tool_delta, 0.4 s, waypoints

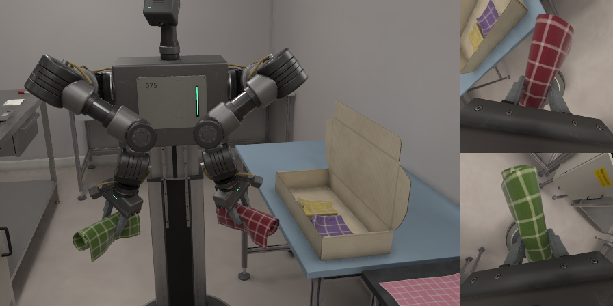R -322 600 1114, -37 90 23, -73 -44 52, 45. L 31 600 1164, 29 90 33, -52 44 -73, 45. Base. Camera 776, 0 34 94, 100 1 0

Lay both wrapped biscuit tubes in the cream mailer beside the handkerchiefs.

R501499500500500500496 L501501499500500500495 B510500500
